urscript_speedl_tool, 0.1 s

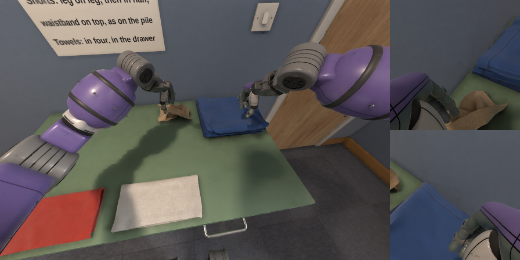R 188 314 374, 0 100 0, -15 0 99, 33, tips 15 23 124, 21 71 126, 4 71 125, -12 71 122. L -112 346 441, 0 100 0, -26 0 -97, 50, tips 15 -14 124, 21 -79 126, 4 -79 126, -12 -80 122. Base. Head -9 49. Camera 1246, 0 75 66, 100 0 0

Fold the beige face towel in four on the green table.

speedl(in_tool([0.000, 0.000, 0.000, 0.00, 0.00, 0.00]), a=5) # right
rq_move(167) # right
set_thumb([0.000, 0.000, 0.000]) # right
set_index([0.000, 0.000, 0.000]) # right
set_middle([0.000, 0.000, 0.000]) # right
set_ring([0.000, 0.000, 0.000]) # right
speedl(in_tool([0.087, -0.093, 0.052, 0.02, -0.02, 0.29]), a=5) # left
rq_move(122) # left
set_thumb([0.000, 0.000, 0.000]) # left
set_index([0.000, 0.000, 0.000]) # left
set_middle([0.000, 0.000, 0.000]) # left
set_ring([0.000, 0.000, 0.000]) # left
set_base([0.000, 0.000, 0.00])
set_head([0.00, 0.00])
